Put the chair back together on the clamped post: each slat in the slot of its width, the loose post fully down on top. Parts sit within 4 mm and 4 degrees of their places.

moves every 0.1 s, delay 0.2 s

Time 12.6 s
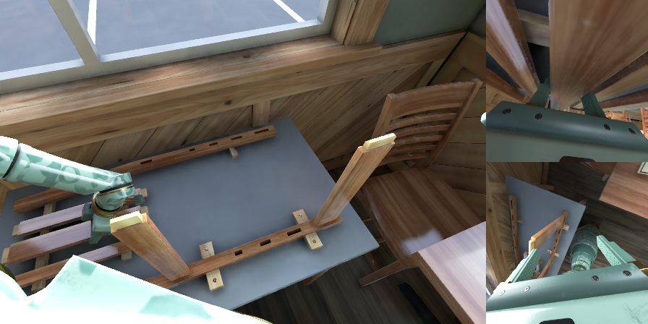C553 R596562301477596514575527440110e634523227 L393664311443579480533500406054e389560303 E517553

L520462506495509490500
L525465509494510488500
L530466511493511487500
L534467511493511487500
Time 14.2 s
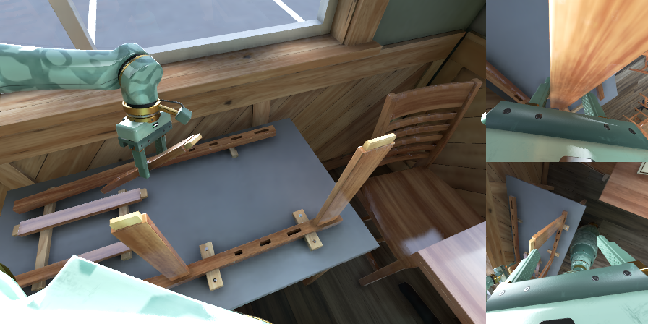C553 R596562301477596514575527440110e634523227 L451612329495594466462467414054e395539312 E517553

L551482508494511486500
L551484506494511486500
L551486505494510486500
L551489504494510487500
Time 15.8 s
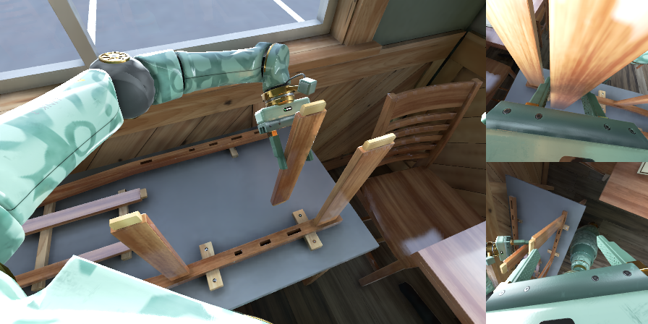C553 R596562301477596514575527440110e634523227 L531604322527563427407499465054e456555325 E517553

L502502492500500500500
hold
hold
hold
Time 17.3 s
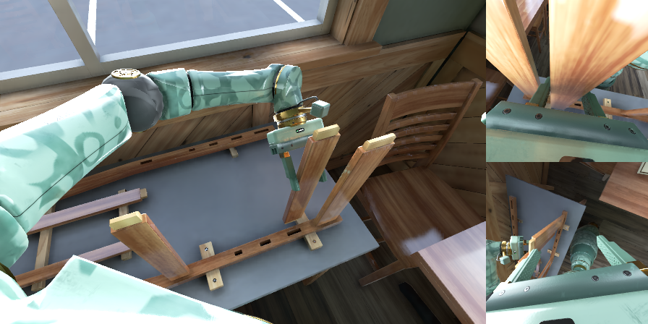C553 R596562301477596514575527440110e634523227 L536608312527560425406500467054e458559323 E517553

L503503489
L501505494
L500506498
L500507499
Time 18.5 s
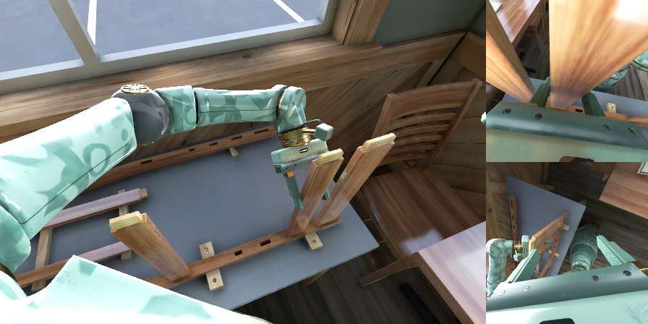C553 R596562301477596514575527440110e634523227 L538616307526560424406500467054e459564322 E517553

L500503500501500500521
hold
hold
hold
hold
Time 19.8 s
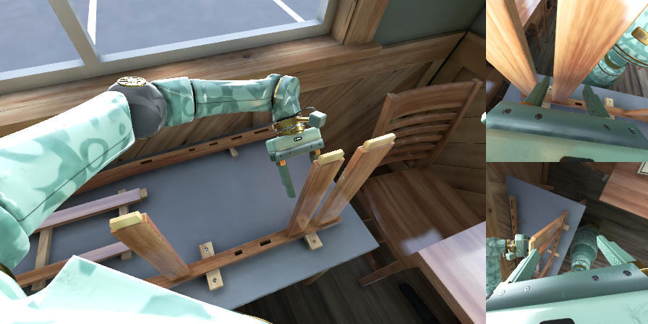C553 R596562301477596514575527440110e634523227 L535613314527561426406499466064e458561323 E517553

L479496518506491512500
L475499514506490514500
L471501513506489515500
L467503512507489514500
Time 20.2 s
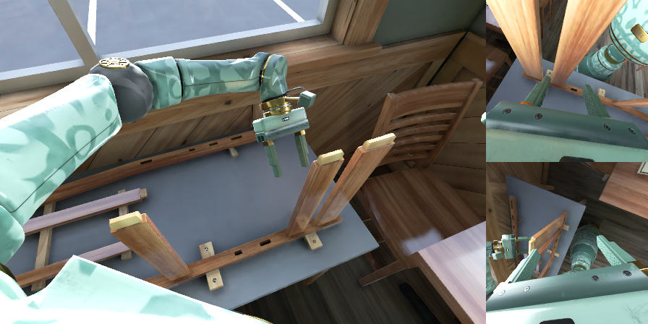C553 R596562301477596514575527440110e634523227 L528610325525569433411489455064e453555325 E517553

L465504511507489514500
L461505510507489514500
L459506510506489514500
L456507509506489514500
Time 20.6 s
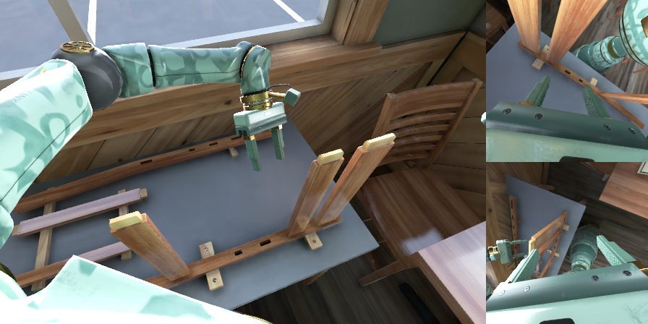C553 R596562301477596514575527440110e634523227 L514611330519580444424476440064e442550327 E517553

L455508508506489515500
L453509507506489515500
L451511506506489515500
L449511505506490514500
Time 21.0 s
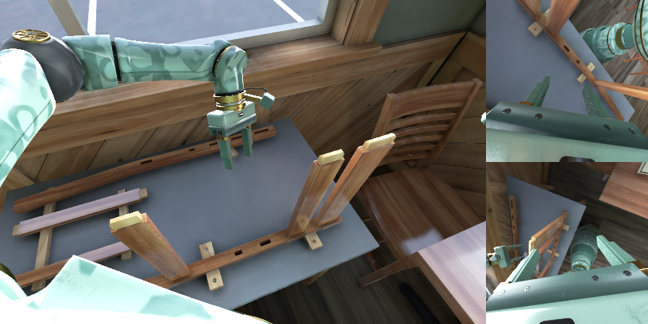C553 R596562301477596514575527440110e634523227 L496615334510588455441469426064e429546326 E517553

L448512504506490514500
L448513504507489515500
L448514503507489515500
L447515502506489514500
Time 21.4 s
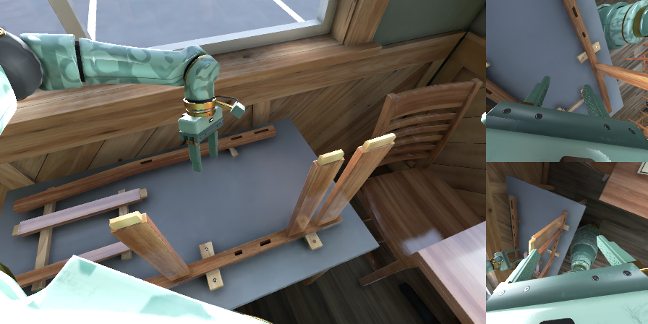C553 R596562301477596514575527440110e634523227 L475620337498593464460466415064e417544323 E517553

L447516502506489514500
L447517501506489515500
L448517500507489515500e484499491
L449518499507490515500e487500492
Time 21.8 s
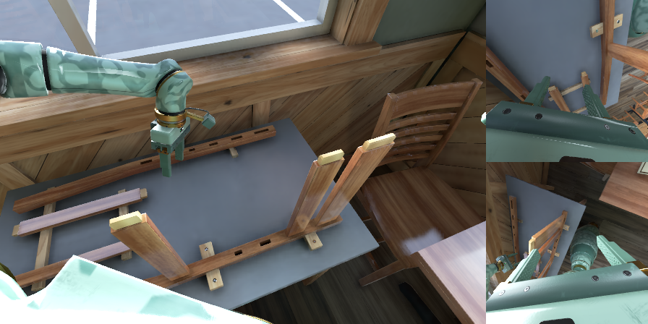C553 R596562301477596514575527440110e634523227 L453626338484594471482469407064e406543319 E517553

L450519499507490515500
L451520498506489515500
L452521497506489514500
L454522496507489514500
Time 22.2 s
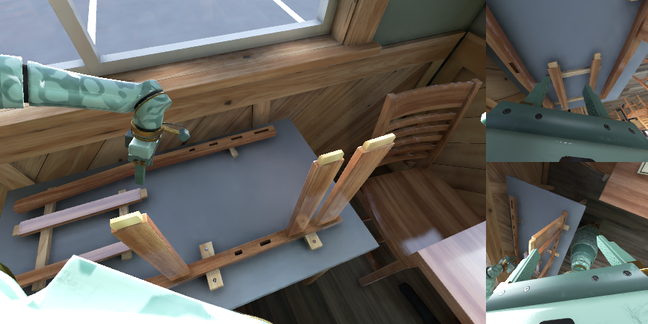C553 R596562302477596514575527440110e634523227 L431634339467592477503477403064e400544315 E517553

L457523495507490515500
L460525494507491514500
L462527494506492512500
L467527493505493509500
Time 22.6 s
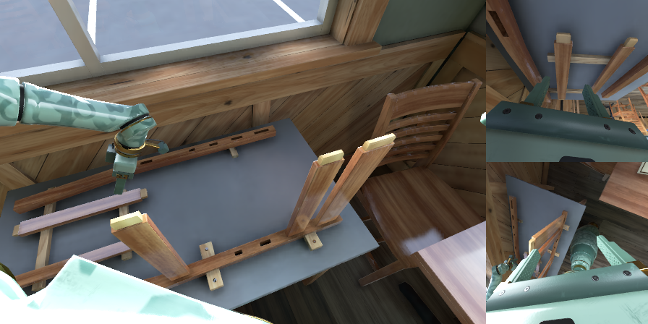C553 R596562302477596514575527440110e634523227 L412644337452585479523488403064e397549313 E517553

L474524494503496506500
L482519495502498503500
L489513496
L495507498
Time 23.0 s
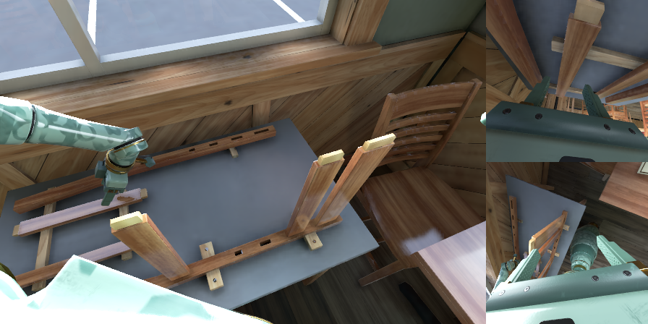C553 R596562302477596514575527440110e634523227 L398655334443579479533499406064e398556311 E517553

L498502499
hold
hold
hold
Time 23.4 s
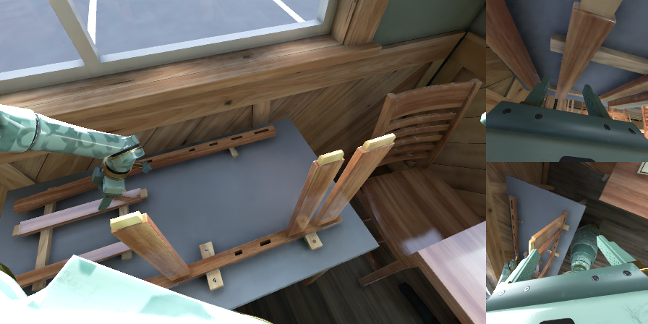C553 R596562302477596514575527440110e634523227 L394659333442579479534500406064e398558311 E517553

hold
hold
L501499500
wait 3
L496505498
L492510496
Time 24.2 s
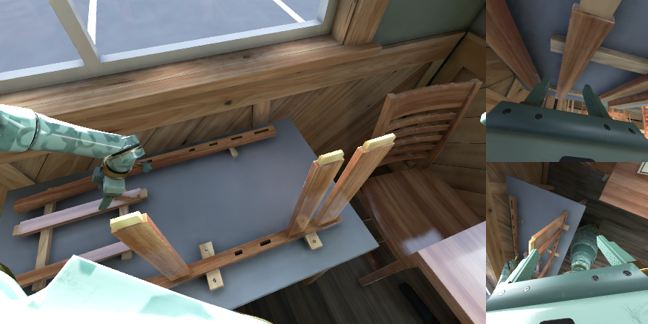C553 R596562302477596514575527440110e634523227 L395659334442579479534500406064e398558311 E517553

L488516493
L485520492
L485519493
L488515495
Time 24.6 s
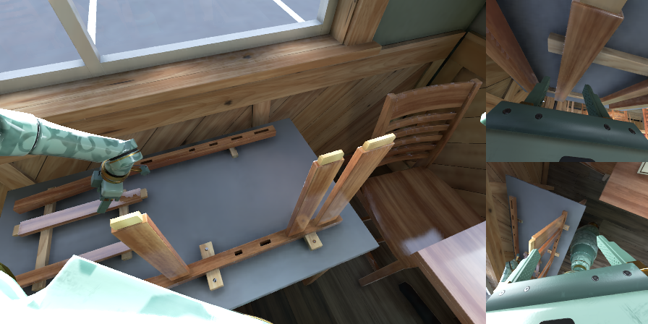C553 R596562302477596514575527440110e634523227 L392663332442579479534500406064e398560310 E517553

L492511496
L495507498
L497503499
hold
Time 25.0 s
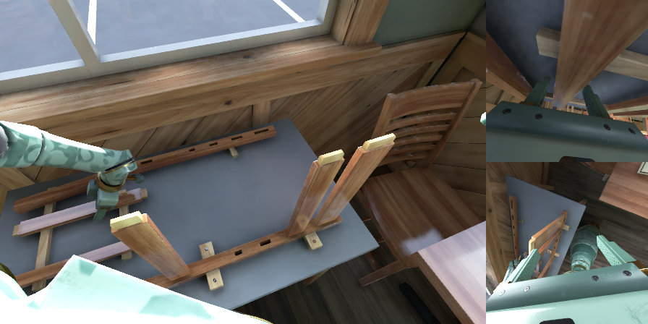C553 R596562302477596514575527440110e634523227 L387669330442579479534500406064e398565308 E517553

hold
hold
L500499500500500500460
L500499500500500500460
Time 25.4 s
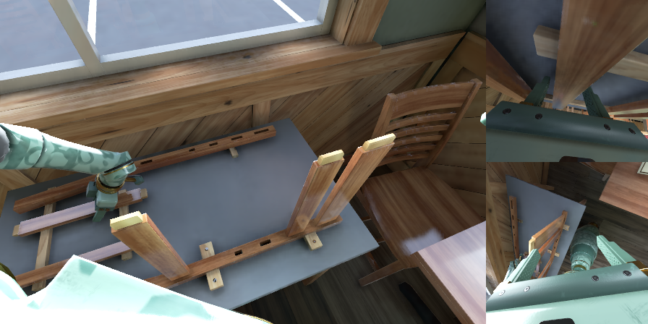C553 R596562302477596514575527440110e634523227 L386670330442579479534500406064e398565308 E517553

L500500500500500500460
L500500500500500500490
L500500500500500500490
L500500499500500500490
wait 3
L500500500
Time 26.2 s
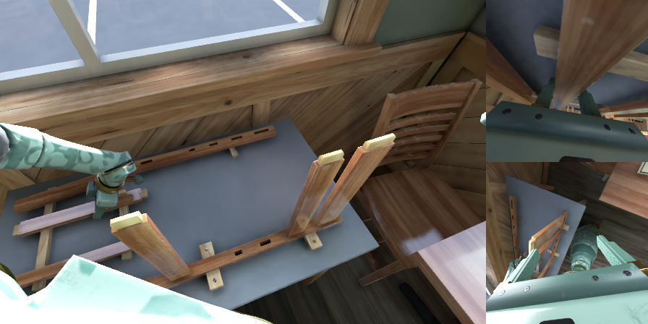C553 R596562302477596514575527440110e634523227 L386670330442579479534500406043e398565308 E517553

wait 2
L500493500
L500486500e495487502
L501477499499501499500
L503470499498503497500
L506466499497505495500
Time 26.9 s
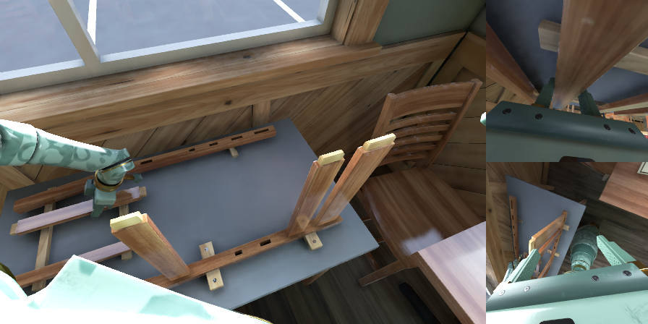C553 R596562301477596514575527440110e634523227 L386667330443579480533500406043e397563308 E517553

L509465500496506492500
L514468501494508489500
L518470502493510487500
L522471503493510487500
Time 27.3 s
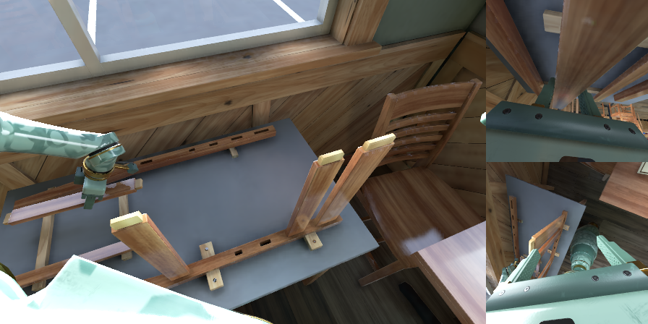C553 R596562302477596514575527440110e634523227 L389653330449584480525493403043e389552305 E517553

L526471503493510487500
L530470504493511487500
L534469504493511486500
L537469505493511486500
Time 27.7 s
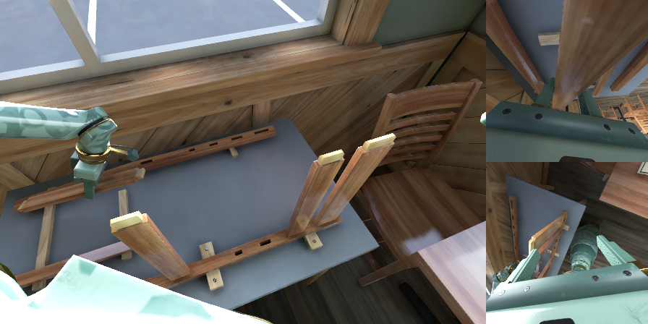C553 R596562302477596514575527440110e634523227 L399640331463590479507480402043e384545301 E517553

L539470505493511486500
L542470505493511486500
L544470504493510486500e510489512
L545470504493510487500
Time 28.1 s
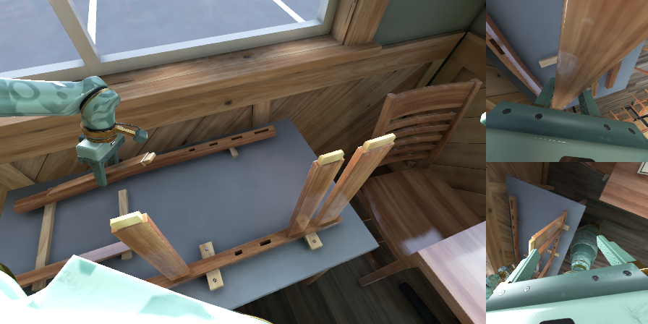C553 R596562302477596514575527440110e634523227 L415628333479594474486471405043e383541301 E517553

L546472504493511487500
L549473503493511486500
L549474501494510486500
L550476500494510486500
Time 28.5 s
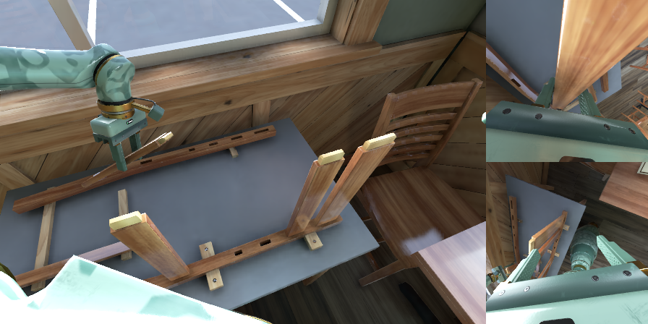C553 R596561301477596514575527440110e634523227 L435615335493594466465466413043e388537306 E517553

L550478499493511486500
L550481498493511486500
L550483496494511486500
L549485494494510486500
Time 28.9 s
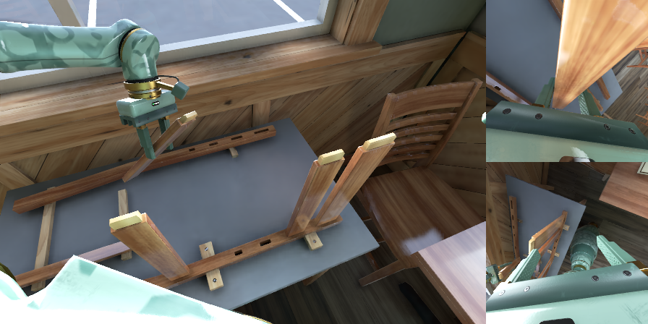C553 R596561301477596514575527440110e634523227 L456605335506590457445467423043e397535314 E517553

L549487493494510486500
L548491491494510486500
L547494489494511486500
L545498486493511486500e530510511
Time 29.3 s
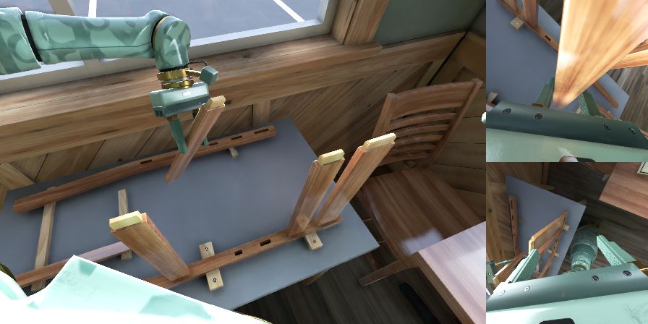C553 R596561301477596514575527440110e634523227 L477599332517583447427474436043e408537320 E517553

L543501484493510486500
L541505482494510486500
L539509479494510486500
L536512475494509487500
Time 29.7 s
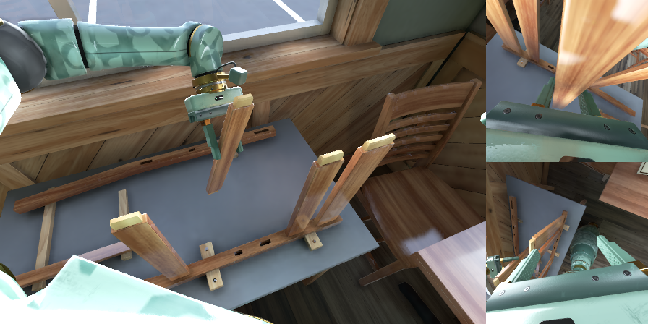C553 R596562302477596514575527440110e634523227 L495599326523573435414484451043e421542325 E517553

L532514471495508489500
L526514470497506492500
L519513472498504495500
L512510477
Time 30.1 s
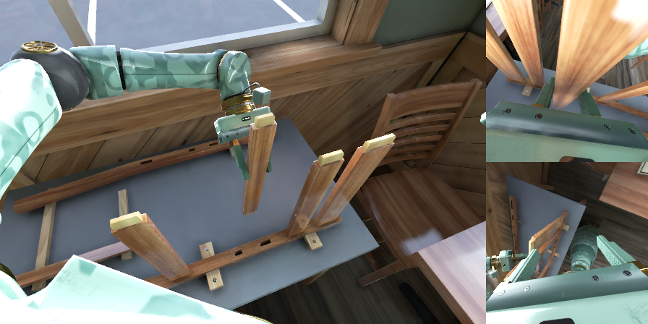C553 R596562301477596514575527440110e634523227 L510604315526562426407497464043e431550326 E517553

L507506484499501499500
L503502492
hold
L499500499
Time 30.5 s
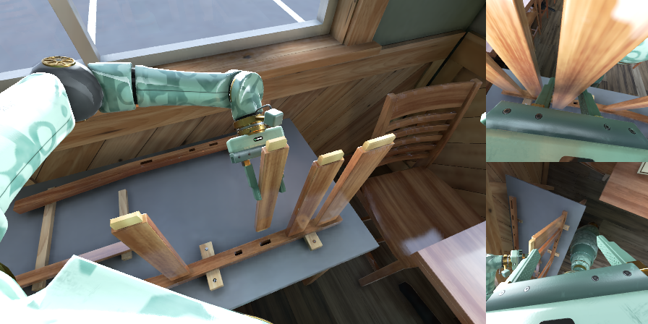C553 R596562302477596514575527440110e634523227 L515607307526560424406500467043e434555326 E517553

hold
L499500499
L502500494
L504501489
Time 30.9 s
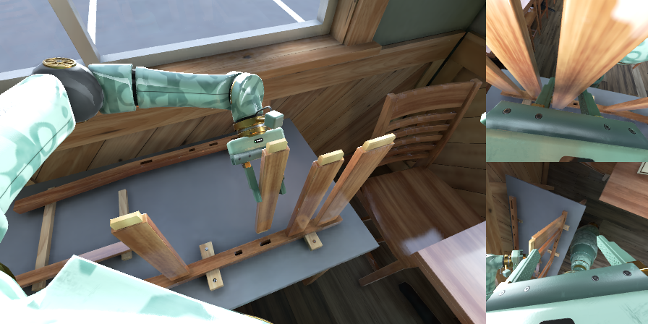C553 R596562302477596514575527440110e634523227 L515608306526560425406500467043e434556325 E517553

L504501487
L503502487
L502503489
L502503491
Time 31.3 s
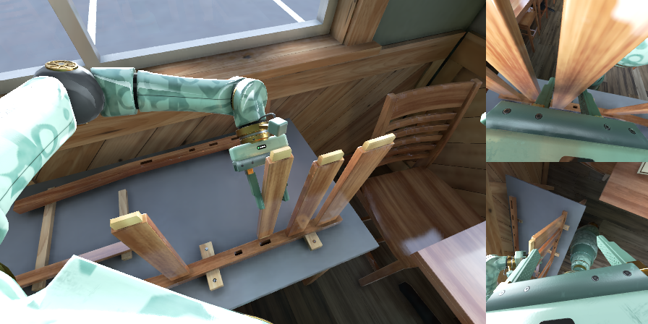C553 R596562302477596514575527440110e634523227 L516608302526560425406500467043e434557325 E517553

L501505495
L500506498
L500507500
L500507500
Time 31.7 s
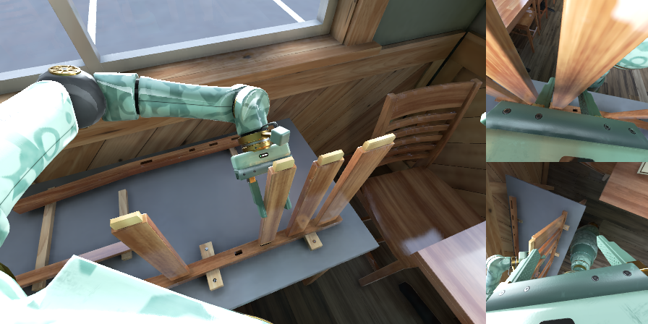C553 R596562302477596514575527440110e634523227 L517610299526560424406500467043e434558325 E517553

L499508500
L499508500
L500508500
L500507500
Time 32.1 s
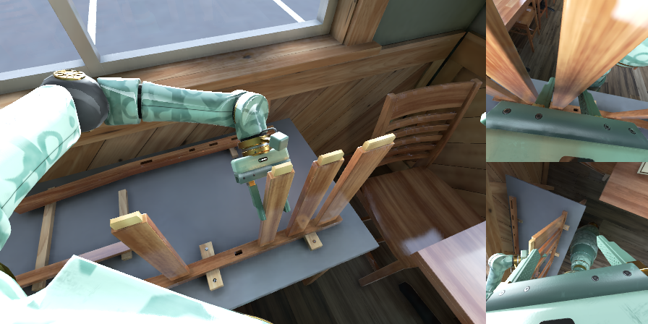C553 R596562302477596514575527440110e634523227 L517614299526560424406500467043e435560324 E517553

L500504500
hold
hold
L499503499501500500521
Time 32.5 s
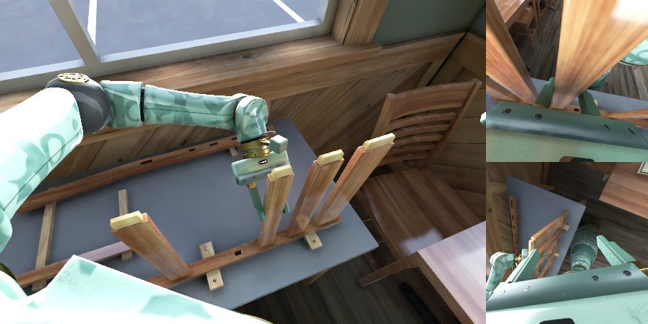C553 R596562302477596514575527440110e634523227 L517616300526560424406500467043e436561324 E517553

hold
hold
L500500500
hold
hold
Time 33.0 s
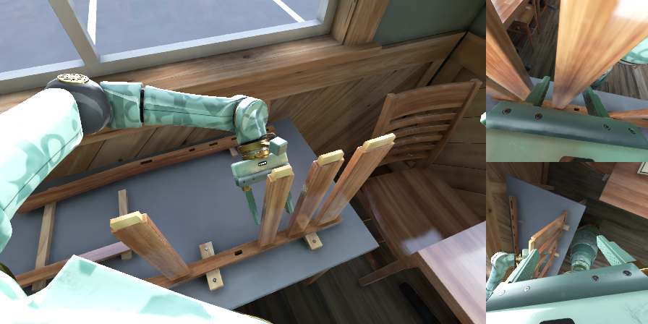C553 R596562301477596514575527440110e634523227 L517616299526560425406500467064e435562324 E517553

hold
L498497505500500500489
L495494512
L490490521500499501500
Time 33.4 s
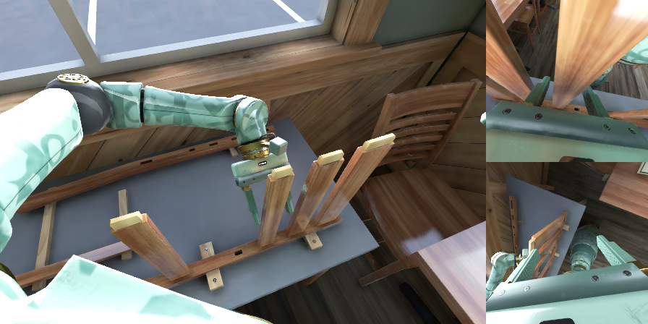C553 R596562302477596514575527440110e634523227 L517617299526560425406500467064e435562324 E517553

L484488528501497501500
L475488531503495503500
L467490530504493506500
L459497524505490508500
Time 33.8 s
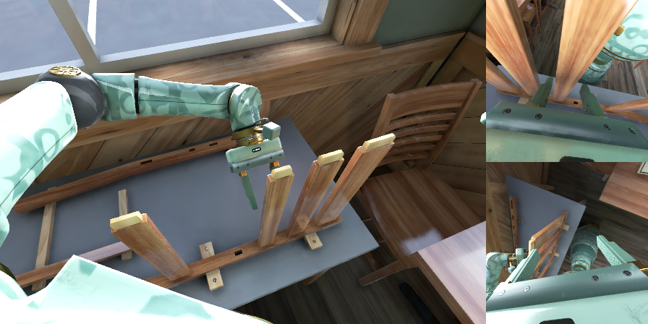C553 R596562302477596514575527440110e634523227 L513613308527561426406499465053e433558325 E517553

L453503516507488510500
L449509509508487511500
L448513503508487512500
L448517498508488513500
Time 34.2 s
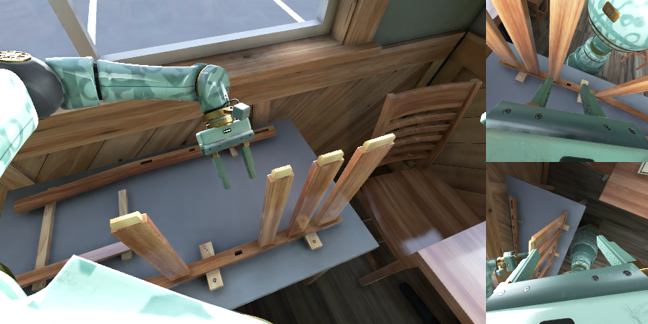C553 R596562302477596514575527440110e634523227 L497612318530570435412492452053e418552323 E517553

L449518494508488513500
L450520491507488513500
L451521490507489513500
L454521489507489513500
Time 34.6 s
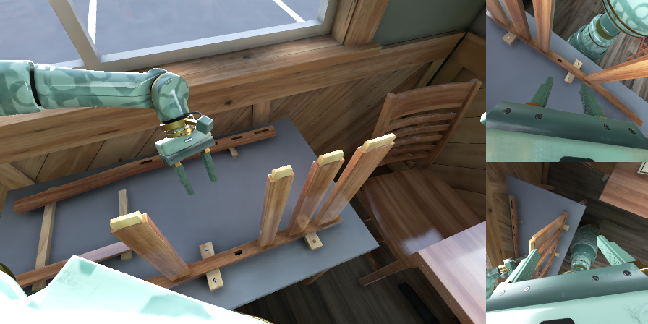C553 R596562302477596514575527440110e634523227 L475618318527582450425485435053e400548314 E517553

L457521488507488514500
L459521487507488514500
L461520487506489514500
L464519487506488514500e487497485
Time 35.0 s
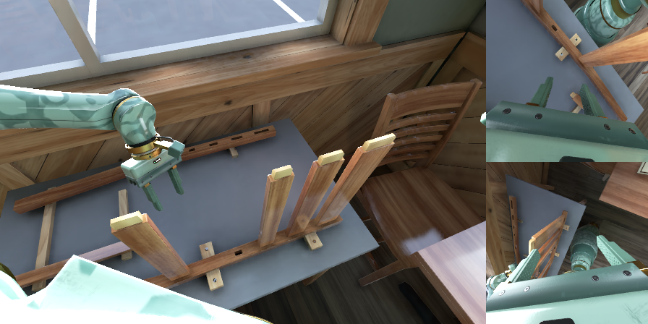C553 R596562302477596514575527440110e634523227 L455627314518591463441479422053e387547304 E517553

L467518488506488514500
L470517489506488515500
L471516489506489515500
L473515490505488515500
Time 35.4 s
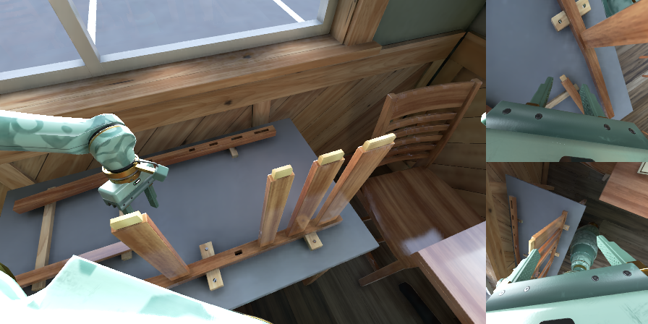C553 R596562301477596514575527440110e634523227 L440636309504596474461477411053e381546297 E517553

L476513491505488514500
L478512491505488515500
L480511492505489515500
L482511493505489515500
